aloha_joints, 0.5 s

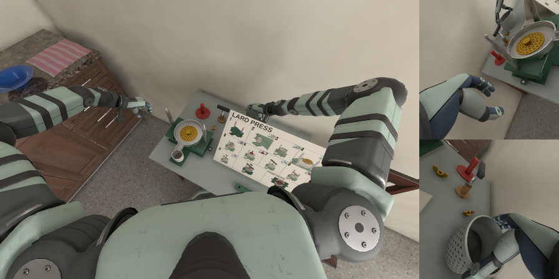R joints 105 46 19 88 -5 1 -68, 542 -320 75, 1 1 -100, 91 41 1, 81, tips 13 -23 96, 18 97 100, 4 95 102, -10 96 99. L joints 107 46 46 82 21 -24 -97, 571 248 172, 1 1 -100, -56 83 0, 34, tips 12 -16 105, 20 -63 106, 5 -62 105, -8 -34 55. Torso joints 827. Base. Head -8 64. Camera 116 -8 739, 43 -6 -90, -14 -99 0
[1.860, 0.806, 0.808, 1.426, 0.375, -0.422, -1.700, 0.42, 0.012, -0.016, 0.105, 0.020, -0.063, 0.106, 0.005, -0.062, 0.105, -0.008, -0.034, 0.055, 1.833, 0.795, 0.340, 1.529, -0.093, 0.011, -1.185, 1.00, 0.013, -0.023, 0.096, 0.018, 0.097, 0.100, 0.004, 0.095, 0.102, -0.010, 0.096, 0.099, 0.827, 0.000, 0.000, 0.000, -0.140, 1.118]

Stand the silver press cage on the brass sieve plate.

[1.859, 0.804, 0.808, 1.423, 0.374, -0.424, -1.700, 0.42, 0.012, -0.015, 0.105, 0.020, -0.062, 0.106, 0.005, -0.062, 0.105, -0.008, -0.034, 0.055, 1.830, 0.794, 0.339, 1.526, -0.091, 0.008, -1.185, 1.00, 0.013, -0.014, 0.100, 0.018, 0.089, 0.103, 0.004, 0.094, 0.102, -0.010, 0.091, 0.101, 0.827, 0.000, 0.000, 0.000, -0.140, 1.117]
